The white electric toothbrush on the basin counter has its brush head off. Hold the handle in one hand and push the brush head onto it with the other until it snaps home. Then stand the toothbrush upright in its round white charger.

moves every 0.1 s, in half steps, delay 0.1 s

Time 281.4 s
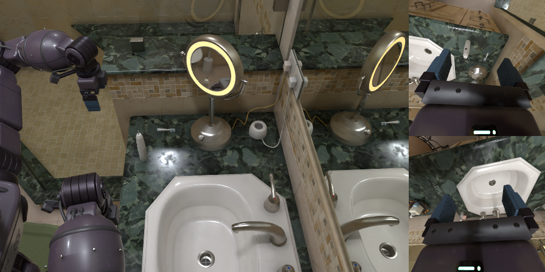C550 R442692338500600499495501600094e456661254 L413697456499600499495501600094e336677482

hold
R500500500501500502500 L502498501501502498500
R500498500501500504500 L507496502504504493500
R502498499502500506500 L514492504508508485500e499516504
R502496499503500510500 L519490507510510478500
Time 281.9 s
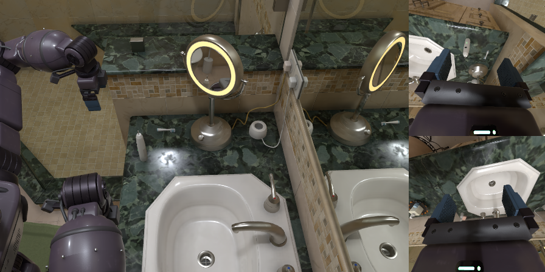C550 R442692338498600500495500600094e456661253 L415696456505600502498498600094e336679482

R501496498503500512500 L524488510513514473500
R501496498504500513500 L528486511516516468500
R501496498504500513500 L532482512518518462500
R501494498504500515497 L537478514521522457497
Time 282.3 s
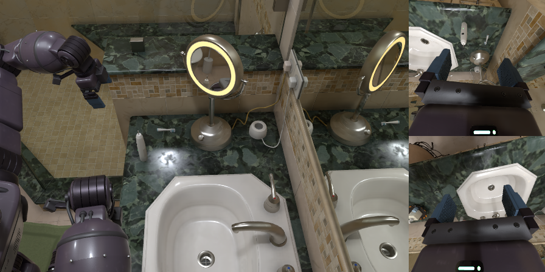C550 R442691338488599502496497600094e456664252 L421693458528596511507487599094e334682482

R501494498505500517500 L540474516524524454500
R503492497508500521495 L542472515526524451496e472528497
R503492497507500523500 L543472513525526449500e470532496
R503492497507500523500 L543470513525526449500
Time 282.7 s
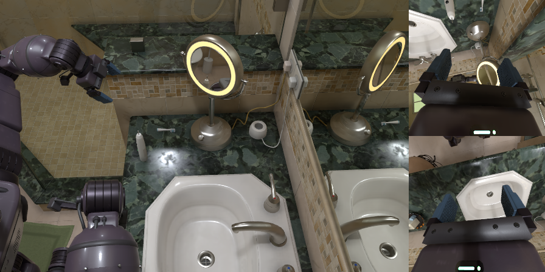C550 R443689337475596507496492600089e457667250 L429688461560578519516466593090e329688482

R502492499507500525500 L541470513527526449500
R504490499508500527500 L541470513527526449500
R506490498508502527500 L539468512525526449500
R506490500508502527496 L539468512525526449497
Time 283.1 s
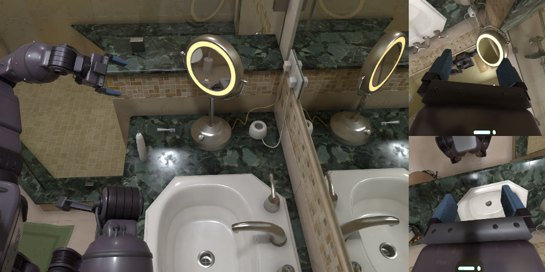C550 R443687337457590512499486599089e458673249 L438682464587547516515443581090e325698482

R507492504508502527500e505520496 L538468510525526449500
R509492510508504527495 L538468508525526449500
R512494513508506527500 L536468509525526449500e499542498
R516496518508508527500 L534470509527526449500
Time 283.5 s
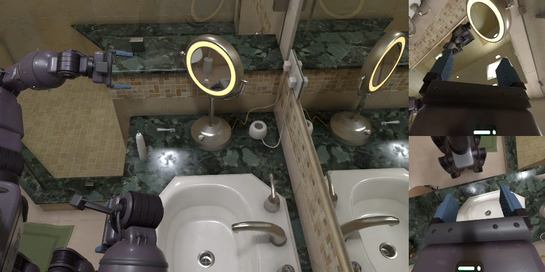C550 R445685339441579518505481598084e460677249 L446675466599511504505426567087e325708481

R520498526507510525500 L529478506530526452500
R521500531505512524500 L523488502535526455496
R521502536504514522500 L512508497540520464500
R520502534504514520497 L498524494542512473500
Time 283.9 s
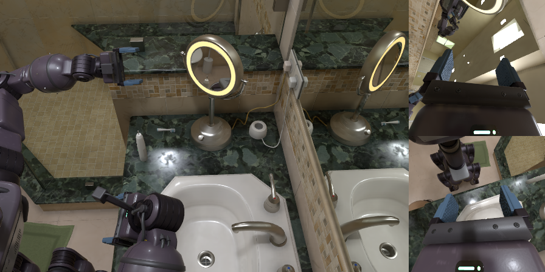C550 R449685345431567526516479596084e462683252 L451673467597481486490412547087e324706481

R522504533503514518500 L491538490545508483500
R525506537504516520500 L484552488551504488500
R527506542504516522496 L479564485557502490500
R528506548504518522500e506518527 L475570484559500489500
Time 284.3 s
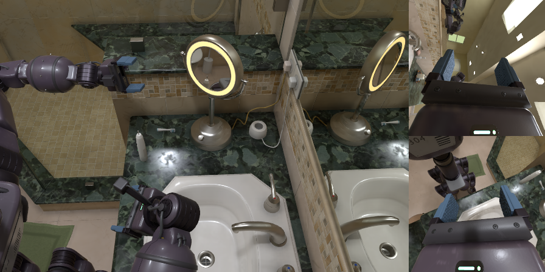C550 R455686352425556536530480593080e463687257 L447683464594478476481403514083e318696479

R528504548504518522500e504514528 L475572484562500491500
R530504546504518522500 L475572484562500491497
R530506546504518522500 L475574486562498491500
R532508547502518522500 L477574486560498491500
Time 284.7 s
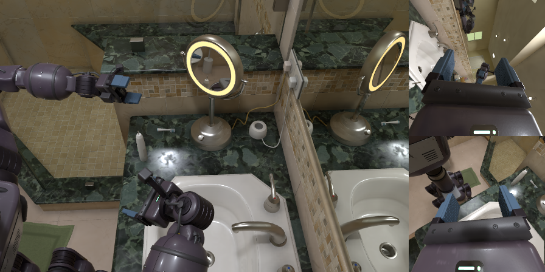C550 R460687362422543546544484588080e464691263 L442698461593484468474408471080e313698477

R530506548502518520497 L475572486560500491500
R527504544504518520500 L473570487562500491500e478506490
R527504542504516520500 L474572489562498491500
R527506538503516518500 L476574488562498491500
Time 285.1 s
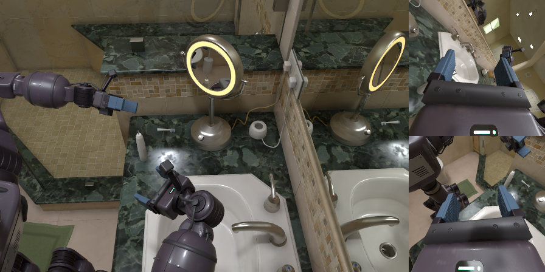C550 R466688371423530556556490582077e465696269 L437713458593493464469431434080e309701474

R525504537502514516500 L476572488560500491497
R521502531502514514500 L476568488558500492500
R519502530502512514500 L478566490556498492496
R518504526503510512500 L481560491550498494500
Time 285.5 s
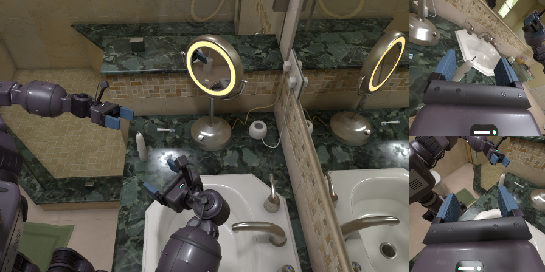C550 R471689378426521564565495576077e465699274 L432727456593503464467466412076e305708471

R515504525503508510500 L483552492544500494500
R514502519502508508500 L486542494536500496500
R511500516500508508497 L486534496530500496500
R508502512500506508500 L490526494522500498500
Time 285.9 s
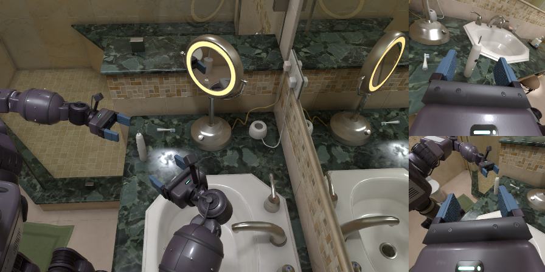C550 R474689383429516568569499572077e465701277 L429736454594509466466493406076e302712469

R507502510 L493520498516500498500
R505502505501502502497 L498510499
hold
hold
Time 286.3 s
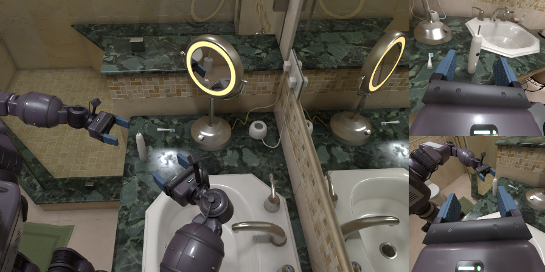C550 R475689384430514570570500571074e465702278 L428739454594510466466500406076e301713468

L500500500
R501500502
hold
hold
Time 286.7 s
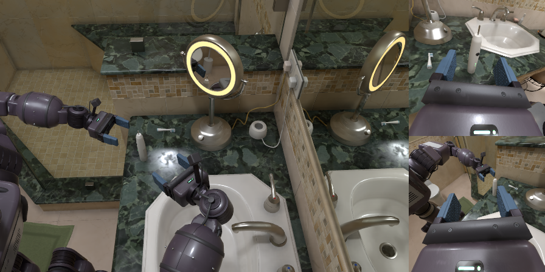C550 R475689384430514570570500571074e465702278 L428739454594510466466500406076e301713468

hold
L508512498501500504497
L517524495504500507492
L529538492505500509500
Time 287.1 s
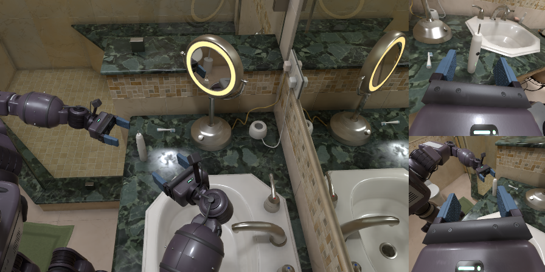C550 R475689384430514570570500571074e465702278 L430741453593513466466500406068e303713470

L536546488505498511494
L542550486504498513500
L546550485504500513489
L546544485503500510500
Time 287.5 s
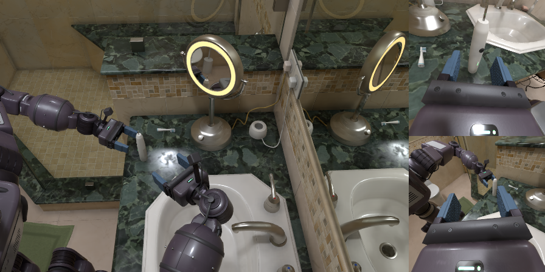C550 R475689384430514570570500571074e465702278 L438751450592521467467500406051e314715476

L542534486504500505494
L534524488
L526516490
L515508494
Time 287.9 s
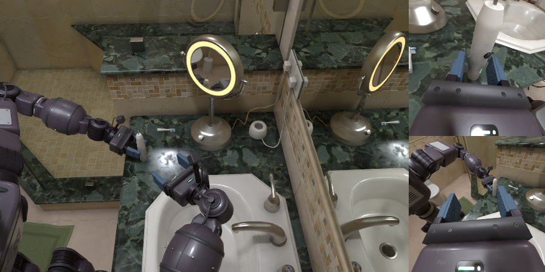C550 R475689384430514570570500571074e465702278 L445757448591524468466500406045e322719479

L506502498
L500500500
L500500500500500500460
L500500500500500500460
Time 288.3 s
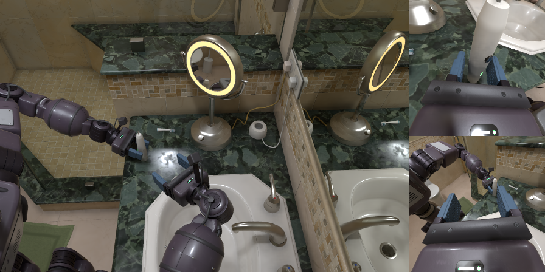C550 R475689384430514570570500571074e465702278 L446757447591524467466500406045e323719479

L500500500500500500460
L500498500500500500460
L500500500500500500470
hold
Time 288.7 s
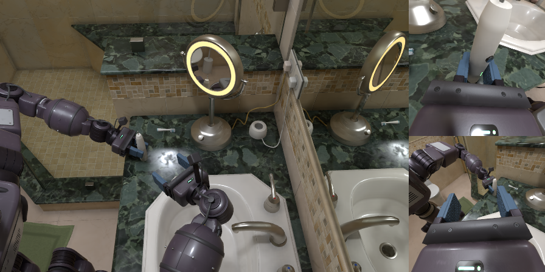C550 R475689384430514570570500571074e465702278 L446757447591524468466500406029e323719479

hold
hold
hold
hold
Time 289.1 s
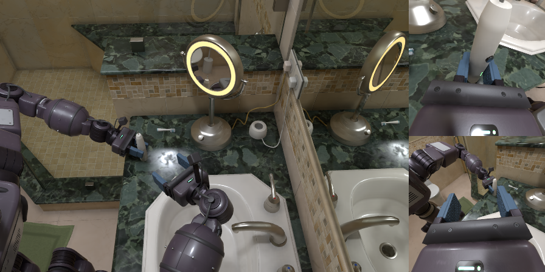C550 R475689384430514570570500571074e465702278 L446757447591524467466500406029e323720479

L500484500
L501466498
L504450486498506501500
L509440474498514501500
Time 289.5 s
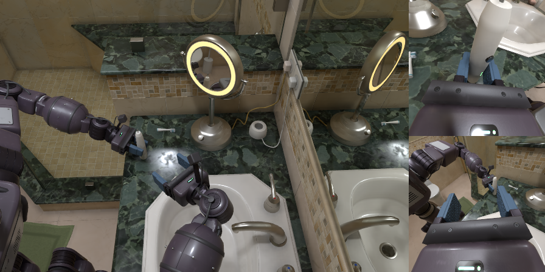C550 R475689384430514570570500571074e465702278 L446751447591524466465500406029e324714480

L517434458501526502500
L524430439501536502500e561410524
L528426423499544502500e581404521
L530422417499548502500
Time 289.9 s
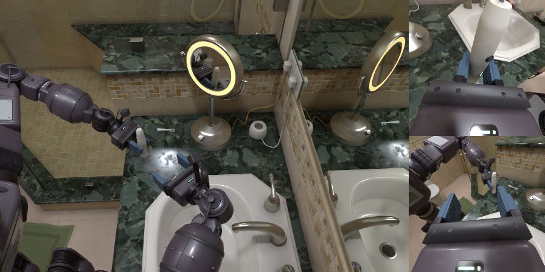C550 R475689384430514570570500571074e465702278 L451737436580525446445499417029e336697484

L533420410499550502500
L533422405499552502500
L534428401498550501500
L534436399499546498500
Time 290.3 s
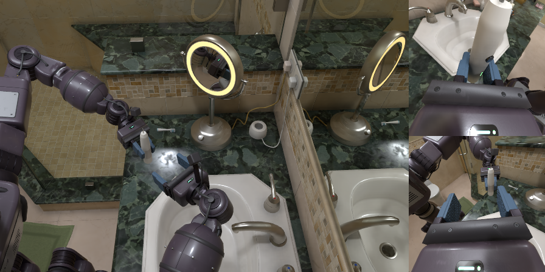C550 R475690384430514570570500571074e465702278 L458721416556526421419497442029e357682485

L530446402499540498500
L528456409499536498500
L524466423499530498500e588446467
L519474436499524496500e572462469
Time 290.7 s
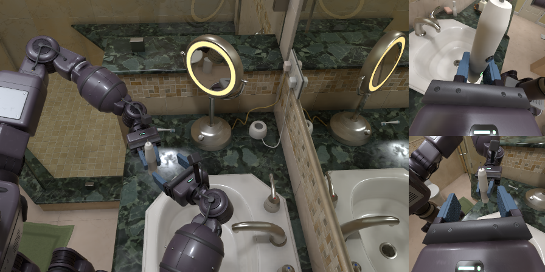C550 R475689384430514570570500571074e465702278 L464712398533525409406499465029e378669479

L516480454499518498500e551474475
L511484466499512498500
L505490482499506498500
hold
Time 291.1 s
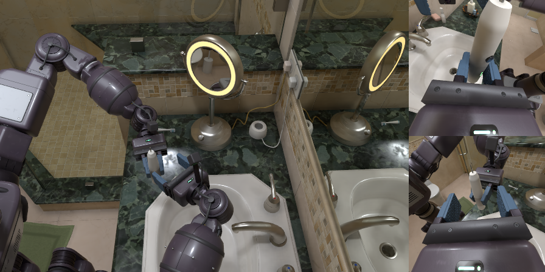C550 R475689384430514570570500571074e465702278 L466708390525524406403500475029e386665474

hold
hold
hold
R488504508500500500496
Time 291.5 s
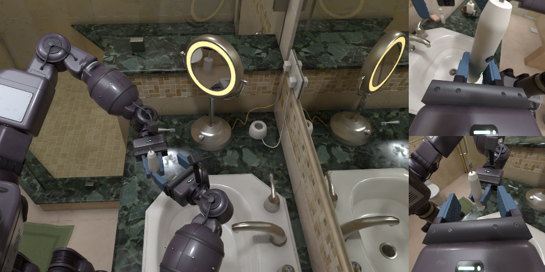C550 R475689384430514570570500571074e465702278 L466708390525524406403500475029e386665474

R474510520500500500487e499500502
R461514530
R454514536502500499478
R451514541
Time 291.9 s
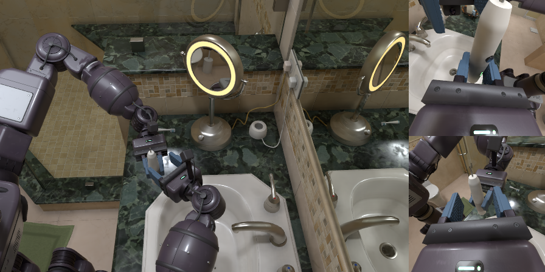C550 R468692389430514570570500571049e465703280 L466708390525524406403500475029e386665474

R455512540500500500494
R464508533
R474504524
R485502515
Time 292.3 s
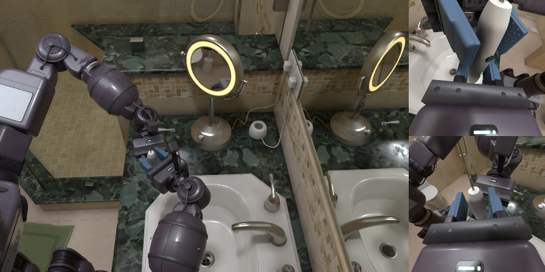C550 R460694396430514570570500571043e464704283 L466708390525524406403500475029e386665474

hold
hold
R502500499500500500460
R500500500500500500460
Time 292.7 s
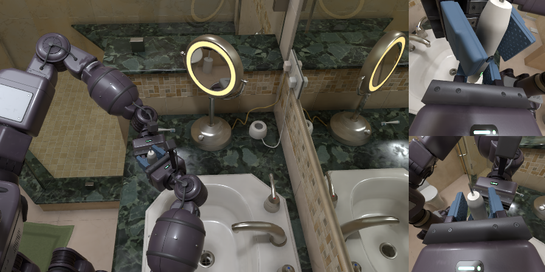C550 R460694397430514570570500571043e464704284 L466708390525524406403500475029e386665474

R500500500500500500460
hold
R500500500500500500465
R500500500
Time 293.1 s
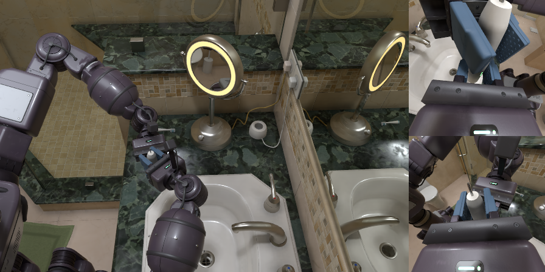C550 R460694397430514570570500571028e464704284 L466708390525524406403500475029e386665474

hold
L500500500
hold
hold
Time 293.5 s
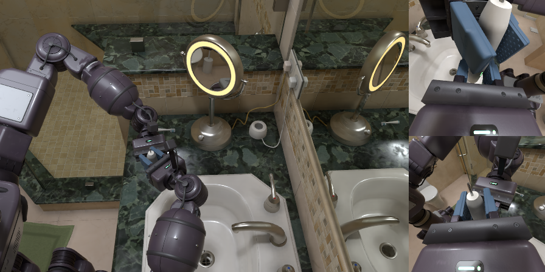C550 R460694397430514570570500571028e464704284 L466708390525524406403500475029e386665474

L500500500500500500515
hold
hold
hold
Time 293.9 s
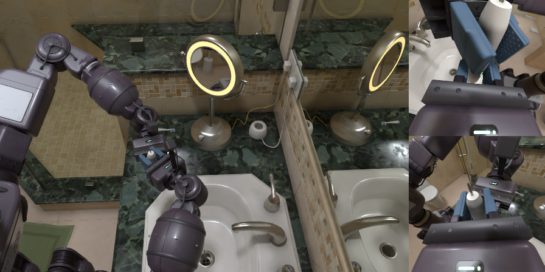C550 R460694397430514570570500571028e464704284 L466708390525524406403500475031e386665474

hold
hold
L496500509
L493500525
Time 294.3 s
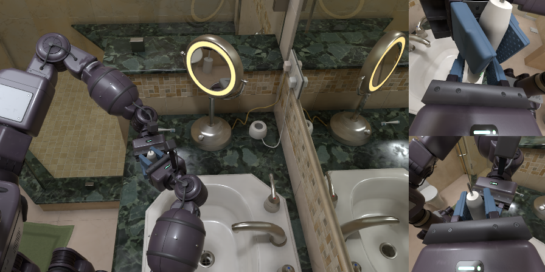C550 R460694397430514570570500571028e464704284 L466708391525524406403500475044e386665475

L490502546501500502505
L489508565503498503500
L495526576509492508500
L506554579518484518500
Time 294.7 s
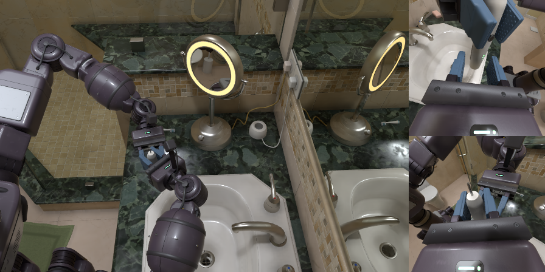C550 R460694397430514570570500571028e464704284 L464711403526527407404498472049e378669478

L521578573526476526500
L532594568532472531500
L535600565534472532500
L533600564534472532500e539484485
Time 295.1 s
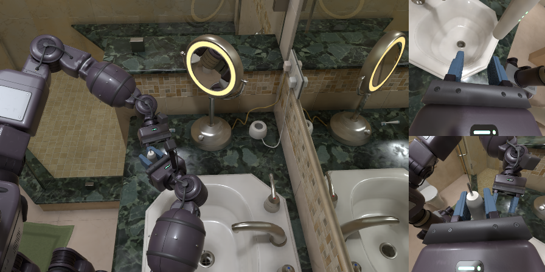C550 R460694397430514570570500571028e464704284 L469729417533551421412487454049e380669478

L529596567534468532500
L523588573534466532500
L513568582531464529500
L498548594528460525500
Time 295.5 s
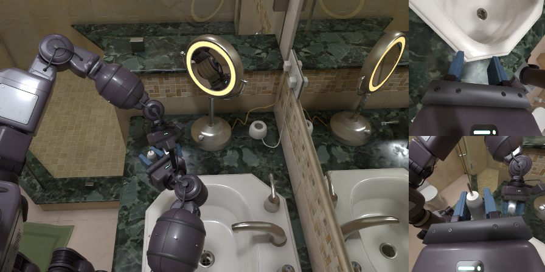C550 R460694397430514570570500571028e464704284 L474747432535575443429481432049e387665474

L484530604525454522500
L477520608523452521500
L475516609521452521500
L473514610521452521500
